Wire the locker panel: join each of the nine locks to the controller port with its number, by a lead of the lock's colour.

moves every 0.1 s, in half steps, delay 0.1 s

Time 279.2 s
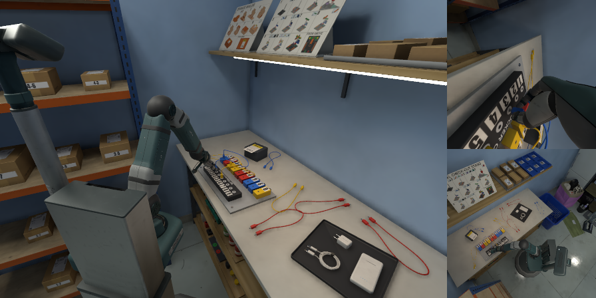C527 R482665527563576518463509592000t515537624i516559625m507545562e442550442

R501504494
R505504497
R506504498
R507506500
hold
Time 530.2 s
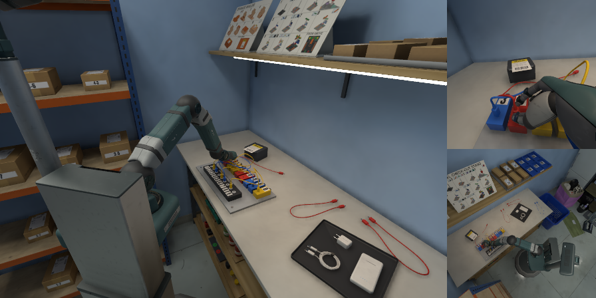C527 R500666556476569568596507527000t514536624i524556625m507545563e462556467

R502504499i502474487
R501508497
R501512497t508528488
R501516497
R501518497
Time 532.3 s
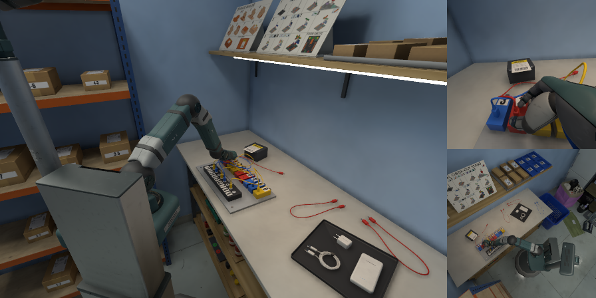C527 R500664555476569568596507527013t515527624i515566625m506544574e462555467

R508446476500504500500m500500498
R508438476m500499498
R506438480500502500500m500500498
R505444485500502500500
R504460491
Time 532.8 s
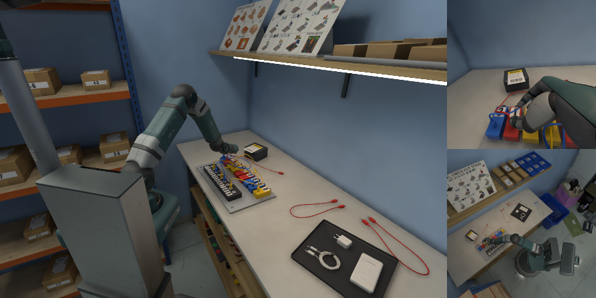C527 R503649550478569569597507524012t515528624i515566626m506543575e460543459

R501476494
R501490497
hold
hold
R507500500499498498500t500497500i500503500
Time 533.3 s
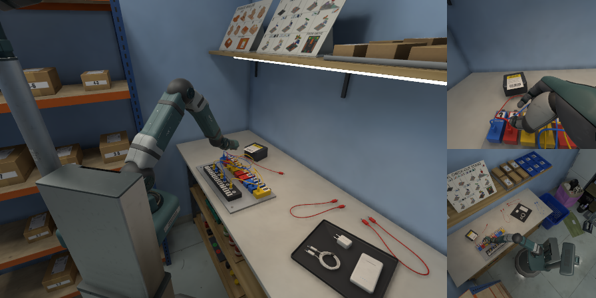C527 R503643548479569569597507523012t515528624i515566626m506544575e459539455

R515498498496496493500
R530498495490494488500
R543500494487490482500
R556500491482488478500
R562498489481486477500
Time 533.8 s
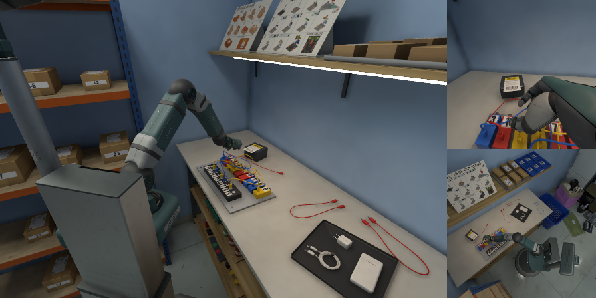C527 R509643547482575563596500528016t515525624i515568626m506544575e461539455

R565498490480484475500
R565498490480484475500
R565498490478484476500
R565498490478482476500
R565500490478482476500
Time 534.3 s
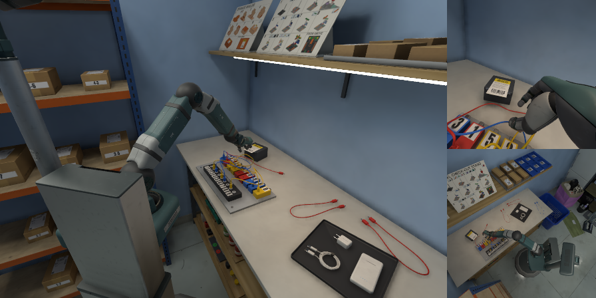C527 R527644544493589545589486543016t515525624i515568626m506544575e467543454

R565500490479482478500
R565498490479482478500
R564500488477482479500
R562500489477482479500
R563500491477480479500
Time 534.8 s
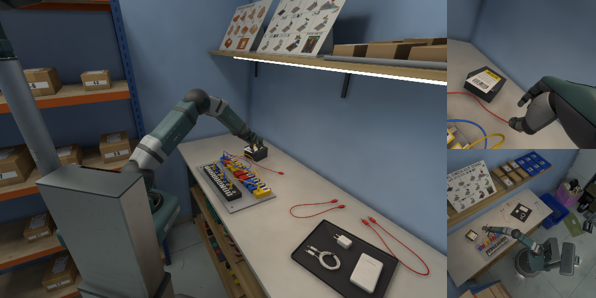C527 R543644541505596526577479560016t515525624i515568626m506544575e474548454

R563500491477480479500
R564500488478480481500
R562502489478480481500
R562502489478480481500
R560504490477480482500
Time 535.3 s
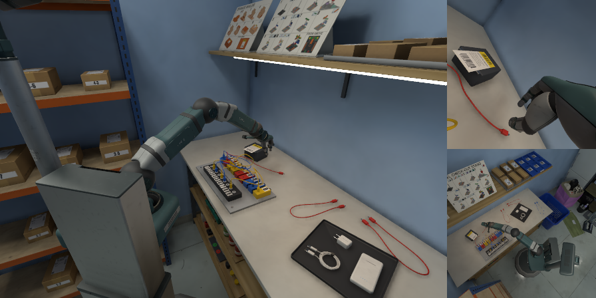C527 R562644537522597506559482579016t515525624i515568626m506544575e480557454

R556510491477478482500
R550526492479480482500
R542542492482482486500
R532558494484484489500
R521566496486486490500
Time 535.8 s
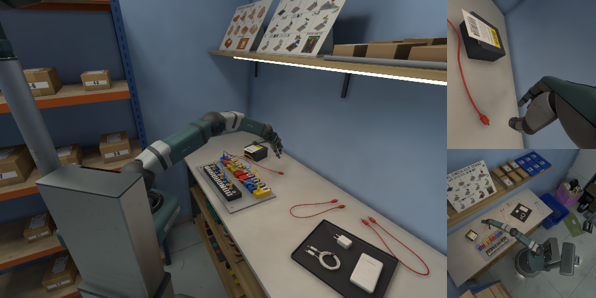C527 R576648535536593493542491590016t515525624i515568626m506544575e487572456

R513568499489488490500
R509564499492490491500
R506550498494492494500
R503532498495496496500
R502516499499498498500
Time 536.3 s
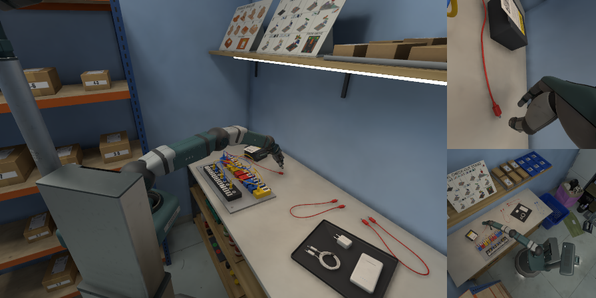C527 R581666534545588487529499596016t515525624i515568626m506544575e490588457

hold
hold
hold
R496510500
R492520503500498500500
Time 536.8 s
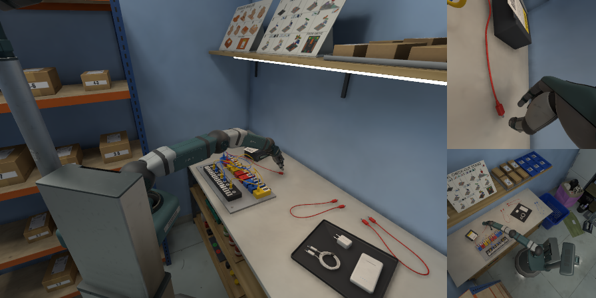C527 R582668534546588487528499596016t515525624i515568626m506544575e490590457

R490534504
R490540504
R492536503
R496526500
R500512500
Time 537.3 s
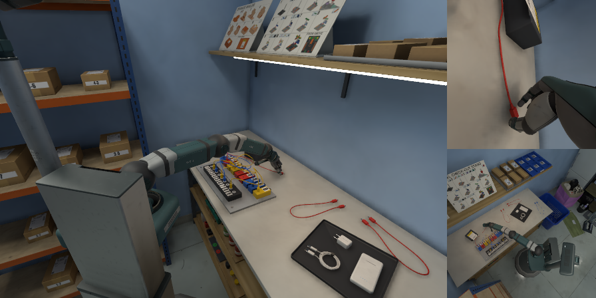C527 R579677534546588488528499596016t515525624i515568626m506544575e490595458

R500504500
hold
hold
Rt500506500i500494500
hold
Ri500494500
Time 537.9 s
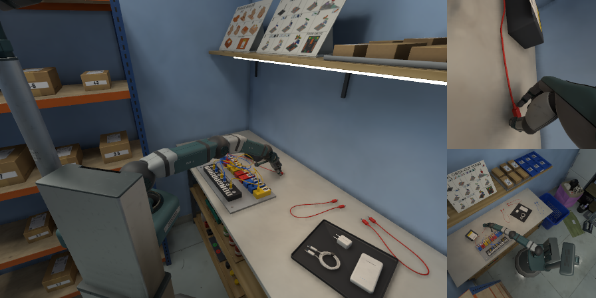C527 R579678534546588488528499596015t515526624i515567626m506544575e489597458

Rt500504500i500493500
Rt500504500i500494500
Rt500504500i501493500
Rt500504500i501492499
Rt501503499i501494498
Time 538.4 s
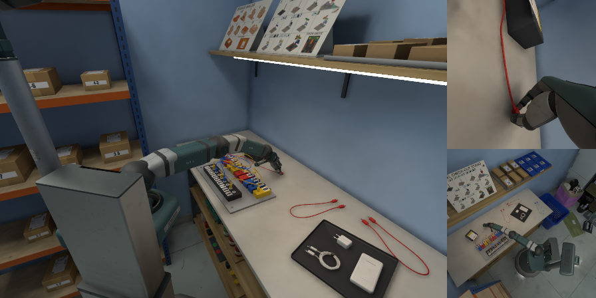C527 R579678534546588488528499596003t515533625i516558627m506544574e489597458

Rt501510497i502489496m500500497
Rt502514495i503486494
Rt501509497i501492497m500500497
Rt501507498i501494498m500500497
Rm500500497
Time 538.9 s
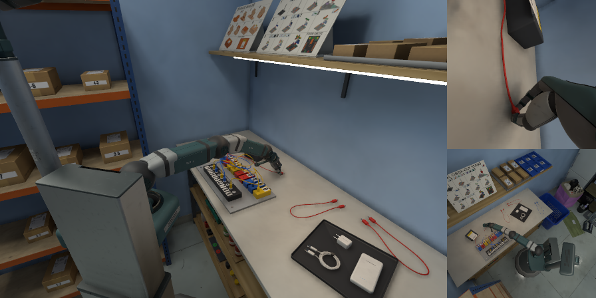C527 R579678534546588488528499596002t515533624i516556626m506544571e489597458

Rm500500497
Rm500500497
R500494500m500500497
R500484500
R498462501m500500497
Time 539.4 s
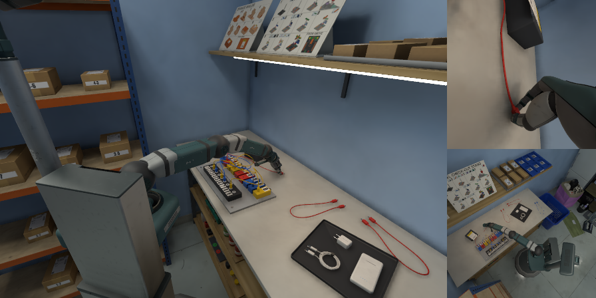C527 R579677534546588488528499596002t515533624i516557626m506544567e489596458

R496436500504504502500
R492414498506508506500
R488400496510512508500
R488392496513514509500
R488390496511514510500
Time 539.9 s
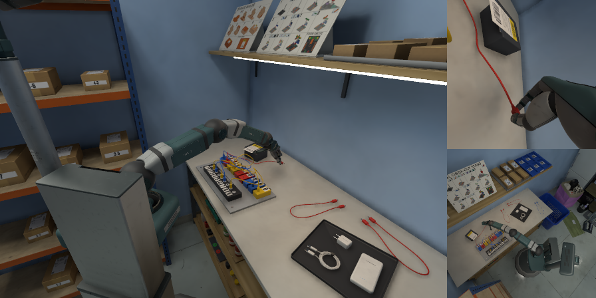C527 R577657534542590490534494594002t515533624i516557626m506544564e488578457

R485390495512514511500
R482392497514514510500
R476394499514514508500
R468396501514512508500
R458400505516510507500
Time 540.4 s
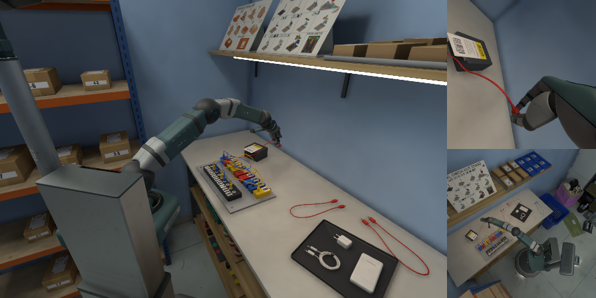C527 R572627534534594497547486587002t515533624i516557626m506544564e482556452

R446406508519508504500
R434416511521506503500
R426424514521504503500
R421428517522502501500t502507498m500501499
R417432519522500501500
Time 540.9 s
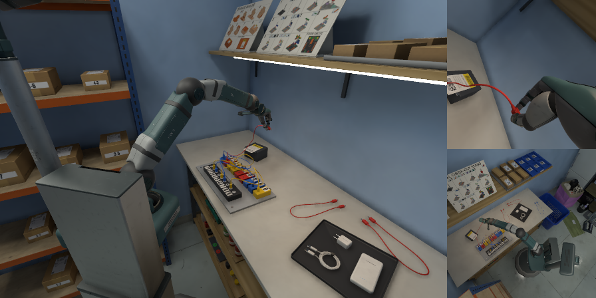C527 R555603537531594513553472580002t515533624i516557626m506544564e469537445

R415434518523500502500
R415436518524500504500t502507498
R410448519523498507500
R403468519522498512500
R401498515519500519500
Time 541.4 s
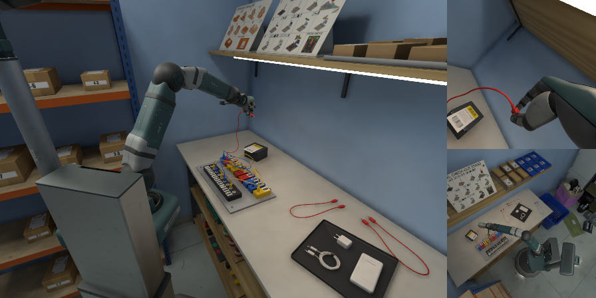C527 R533588542529590532553457573003t515533624i516557626m506545563e454524437

R406532512517502523500t502509497i501492497
R415558508512502526500t502511497i501491497
R423574506508504528500t502507498i501494498
R427580504505504527500
R428582503503504527500
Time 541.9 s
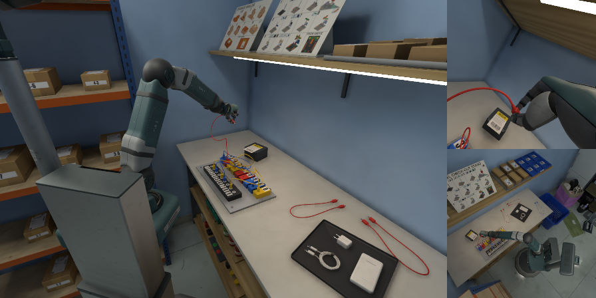C527 R507600545508589545565461565003t516533624i516557626m506545563e447520435

R428582503503504527500t501507498
R428582503503504527500
R431582503503504527500
R433584502502504525500
R440582502501504523500
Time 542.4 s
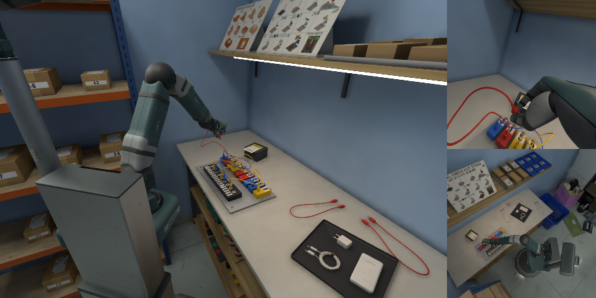C527 R487622545488587547575477561003t516533624i517557626m506545563e446523442

R452580502500504519500
R465578501501504513500
R477574501501502509500
R484568501500502507500
R488564500500502507500
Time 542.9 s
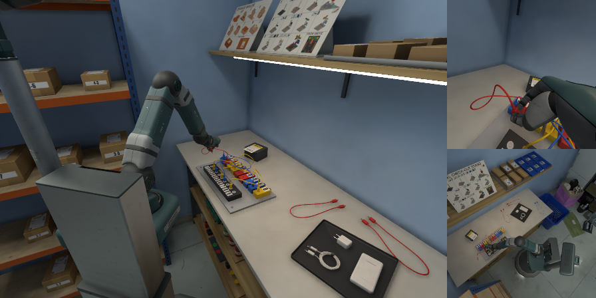C527 R477644546478585548580487559003t516533624i517557626m506545563e448531453

R493562500499502506500
R496560500500502504500
R497550499
R497538499499502503500
R500522500
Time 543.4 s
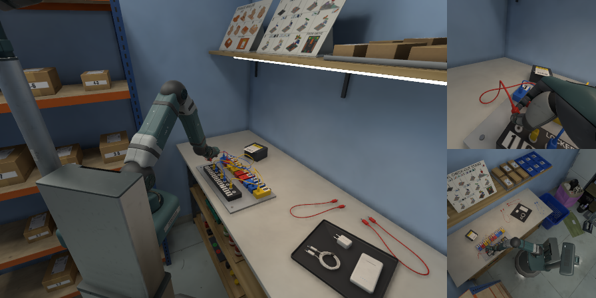C527 R475658546475584548581491557003t516533624i517557626m506545563e450541462

R500508500
hold
hold
hold
R503504501
R503508501
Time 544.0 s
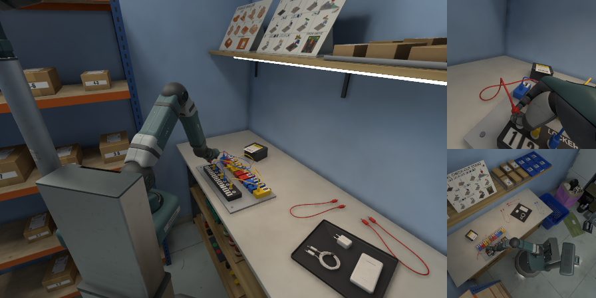C527 R475661546475584548582492557003t516533624i517557626m506545563e451543463

R503508501
R503508501
R502508499
R502506499
R501506497
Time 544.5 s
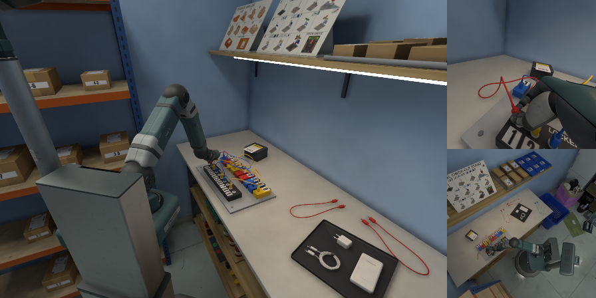C527 R475664546475584548582492557003t516533624i517557626m506545563e452545465

R501508497
R501508497
R502506496
R504504495
R503504493497500499500t501509498i501491497
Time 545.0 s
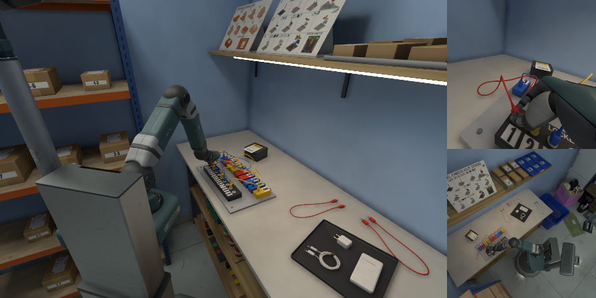C527 R476665545475584548582491557003t517533624i517557626m506545563e452546465

R503502493t500511497i501489496m500500499
R503502493497498499500t499512496i501487495
R503502493496498498500t499513496i502486495
R503502493t499515495i503484494
R503502493497498499500t499516495
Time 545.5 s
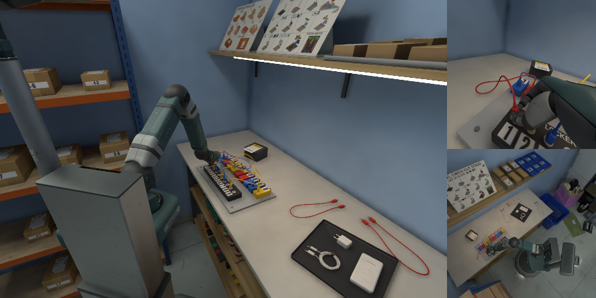C527 R477665544476585546581492557002t518534624i516557626m506545563e452545465

R505502492496498498500i503482493
R506502491497500499500
R507502493
R504502495
R501502494
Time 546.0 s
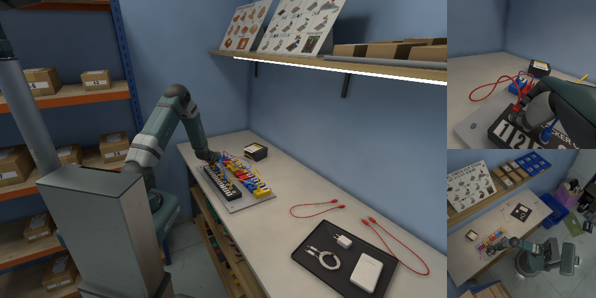C527 R478665542477586545581492558002t518534624i516556626m506545563e453545464

R498502497
R496500500
R496502505
R497502507
R499502506
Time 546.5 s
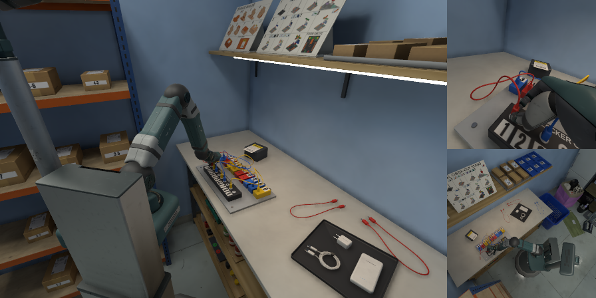C527 R477665542476586545581492558002t517534624i516556626m506545562e453545464

hold
hold
hold
Rt501524490i505475488
R497504499t501527488i505472486
hold
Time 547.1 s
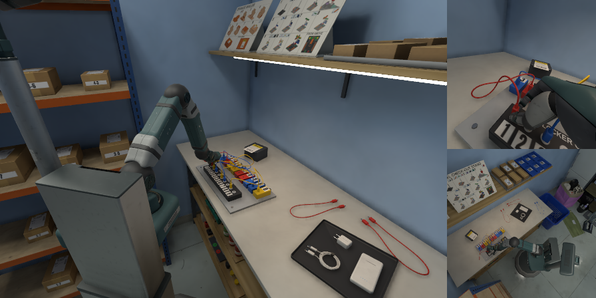C527 R477665543476586545581492558001t517534624i516556626m506545562e453545464

hold
R498506501i505471486
R498508501t501527489
R497512499
R497514499
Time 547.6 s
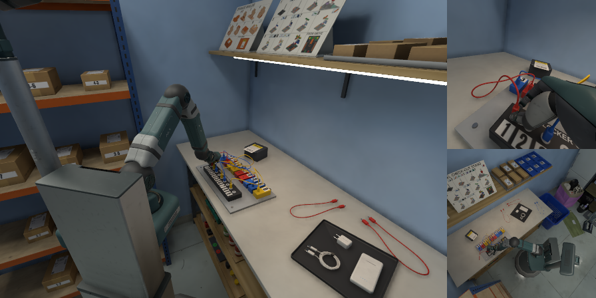C527 R477665543476586545581492558001t517535624i516557626m506545562e453545464

R497516499
R497518499
R497520499
R497520499
hold
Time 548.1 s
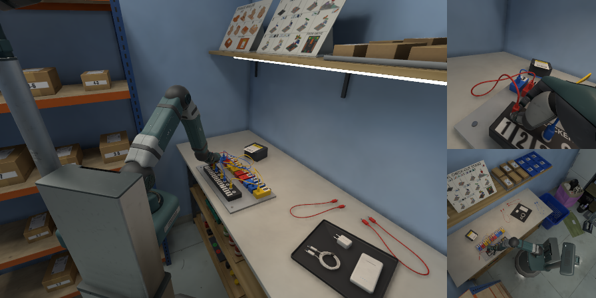C527 R477667542477586545581492558001t517535624i516556626m506545561e453546465

hold
hold
R497510499t501525490i505473488m500500502
R498504501t499512495i502487494m500499505
R500500500t498498500i500503499m500498510
R500500500500500500500t498493500i499509499m500499508
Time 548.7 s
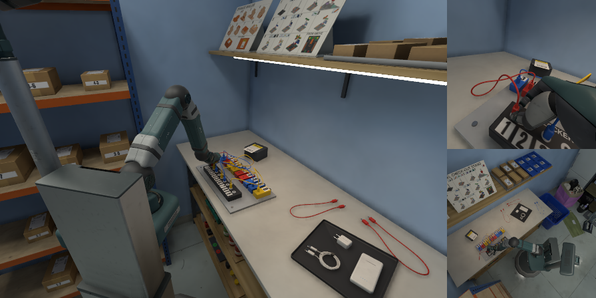C527 R477667542476586545581492558001t517535624i516556626m507545562e453546465

Rt498493501i499510500m499500506
R498498501t498494500i499508500m499500504
R499492498t500498500i500503500m499500505
R501480494m500500506
R505462490500502500500t500501500i500499500m500500506
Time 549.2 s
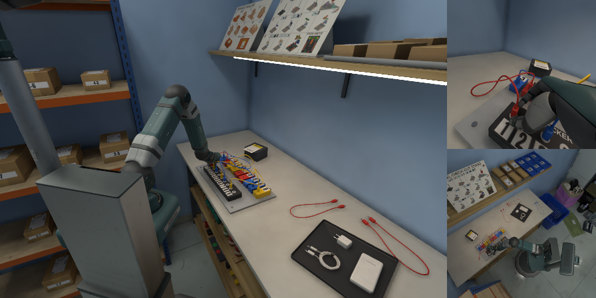C527 R477666542477586544581492558013t515527624i515566625m506544572e453545464

R506446487
R507432484500502500500m500500499
R508422486500502500500
R507422489500502500500
R504432491m500500498
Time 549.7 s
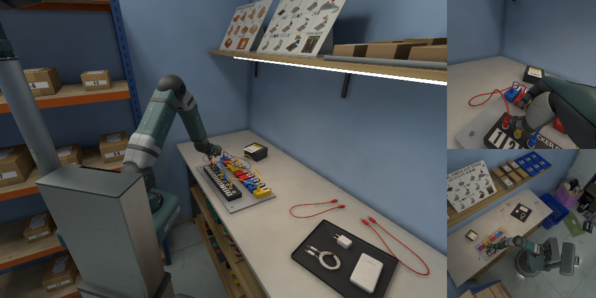C527 R479650539478586545582492556012t515528624i515566625m506544576e450534454

R501450494m500500499
R502470496
R502488499
hold
hold
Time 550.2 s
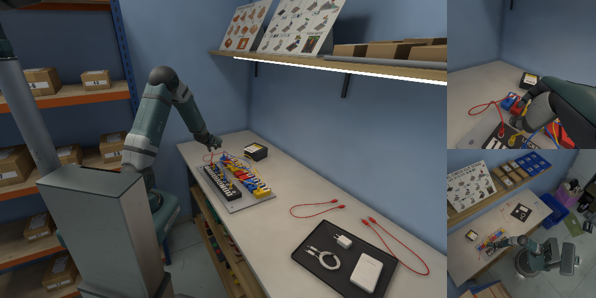C527 R480639537478586545583492556012t515528624i515565625m506544575e447527447

E493502
E472509
E441520
E407531
E379541
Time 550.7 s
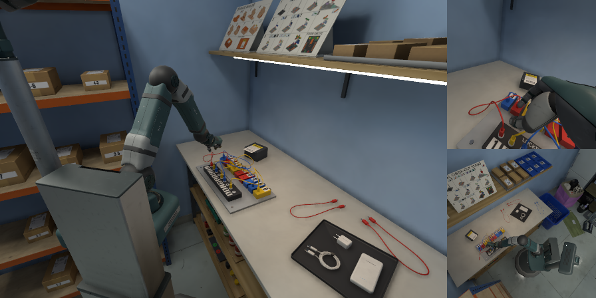C527 R480639537478587545583492556012t515528624i515565625m506544575e447527447

E361546
E357548
E365545
E386538
E417527
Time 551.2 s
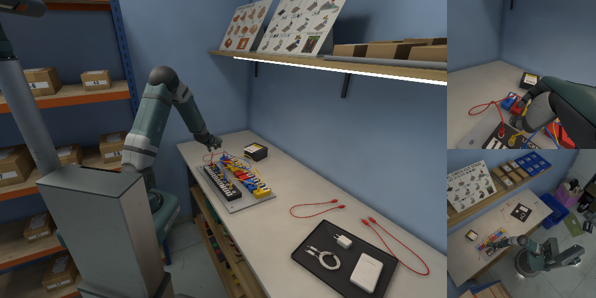C527 R480639537478586545583492556012t515528624i515565625m506544575e447527447

hold
hold
hold
hold
hold
